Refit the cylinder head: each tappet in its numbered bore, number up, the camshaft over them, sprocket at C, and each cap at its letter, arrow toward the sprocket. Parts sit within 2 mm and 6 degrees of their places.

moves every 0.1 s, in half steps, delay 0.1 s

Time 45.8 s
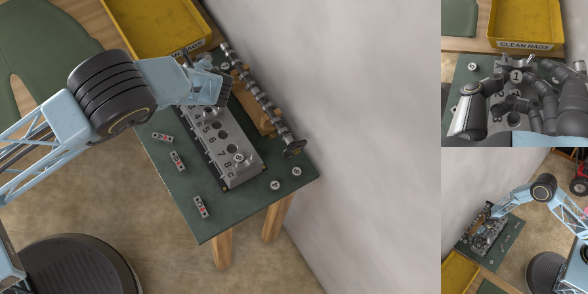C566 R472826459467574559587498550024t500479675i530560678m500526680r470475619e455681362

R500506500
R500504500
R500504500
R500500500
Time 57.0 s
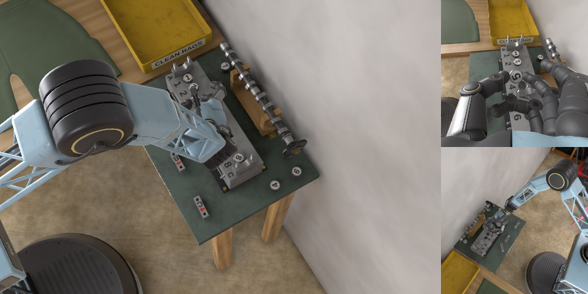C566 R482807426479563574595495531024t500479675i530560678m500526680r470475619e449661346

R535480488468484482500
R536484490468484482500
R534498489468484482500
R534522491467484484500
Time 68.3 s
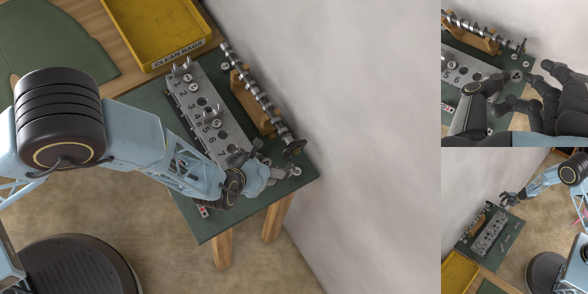C566 R526806380546573551577496436024t500479676i530560678m500526680r470475619e445652336

R480502525515526484500
R479502529515528484500
R476502530516530482500
R475502534516532482500
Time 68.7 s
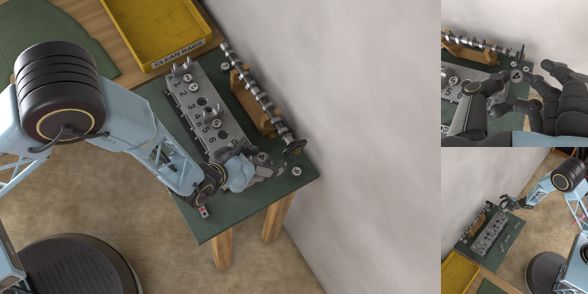C566 R523806384561562549564496424024t500479676i530560678m500526680r470475619e443654348

R475500536513534483500
R472500538513534485500
R471502539510536486500e467526590
R473502542509538490500e458524592
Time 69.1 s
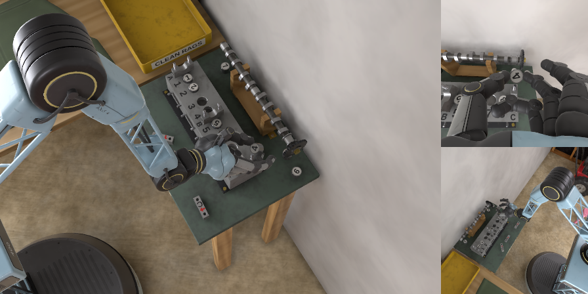C566 R517806392580548536542498409024t500479676i530560678m500526680r470475619e437660369

R472500546507538492500e453520586
R472498546504538493500
R472500546503540497500
R472500546502540501500
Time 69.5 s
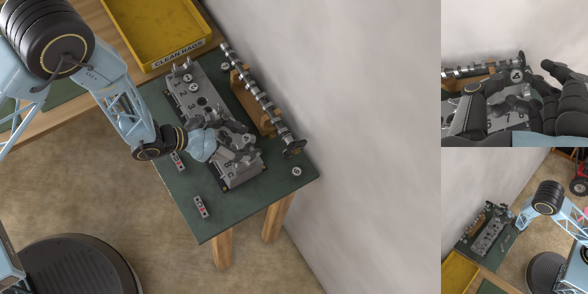C566 R512806400589543515516500401024t500479676i530560678m500527680r470475619e428663385

R472498546501540502500
R474498546505538506500
R474498546505538510500
R476496545507538512500
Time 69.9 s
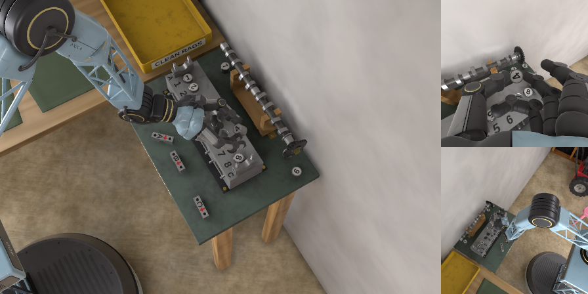C566 R506806408589545490488502401024t500479676i530560678m500527680r470475619e419664393

R477496543508536515500
R480496540509534517500
R480496538511532518500
R483496537513532520500
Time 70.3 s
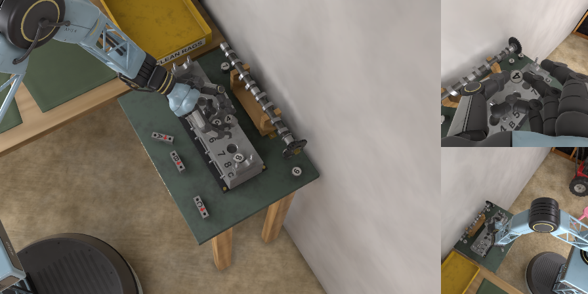C566 R501806415580554473466504406024t500479676i530560678m500527680r470475619e417663395

R483496535513530520500
R485496531514530523500
R485498529514528523500
R486496527516528524500
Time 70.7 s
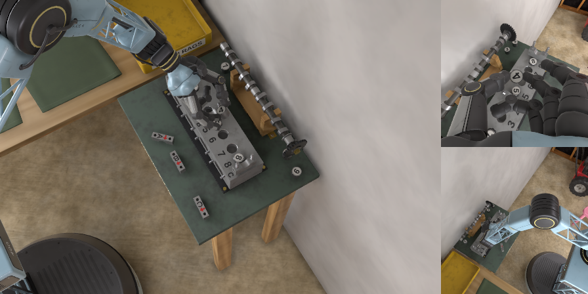C566 R497806422563568462445505417024t500479676i530560678m500527680r470475619e421663391

R486498527516526524500
R488500528516526524500
R488506526516528524500
R488514526516528524500
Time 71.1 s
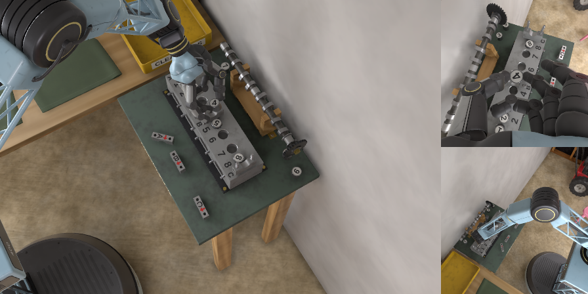C566 R493806428543581460429503429024t500479676i530560678m500527680r470475619e427664386

R488526526515526521500
R490552520511522518500
R493572515509516513500
R496570507506508508500
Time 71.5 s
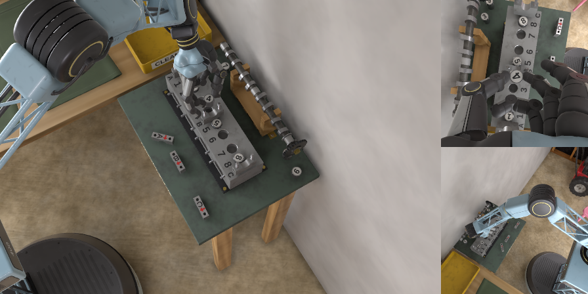C566 R489814433521590462417497445024t500479676i530560678m500527680r470475619e438675383

R499552502
R501526498
R501510498
hold
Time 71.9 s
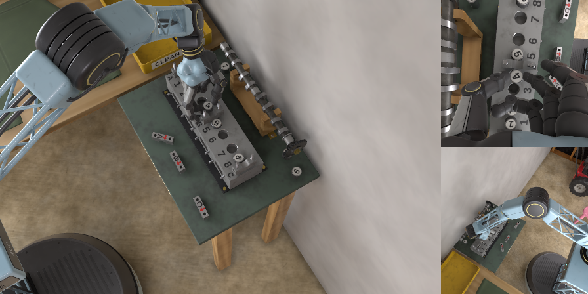C566 R489823434518591463415496447024t500479676i530560678m500527680r470475619e440679384

hold
hold
R500502500
R500506500498500501500
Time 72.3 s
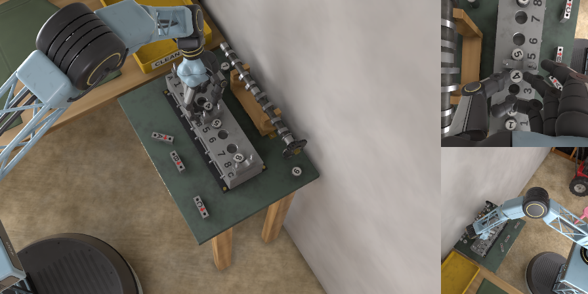C566 R489824434518591464416496447024t500479676i530560678m500527680r470475619e440679384

R498508499
R499508502
R499504502
R500504500
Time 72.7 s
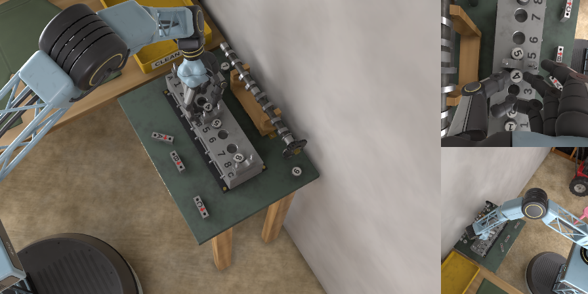C566 R489826434518591463416495447024t500479676i530560678m500527680r470475619e440681385

hold
R500502500
R500502500
R500504500
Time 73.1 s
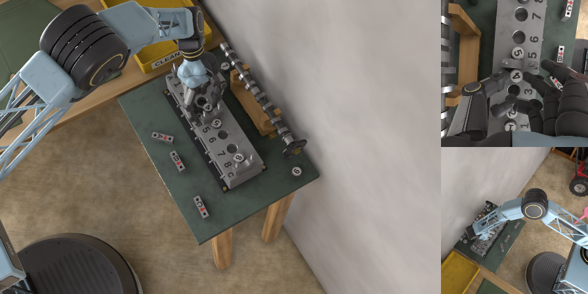C566 R489826434518591463416495447024t500479676i530560678m500527680r470475619e440682385

hold
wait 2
Rt500485499m500504500
Rt500487498m500505500
Rm500507500
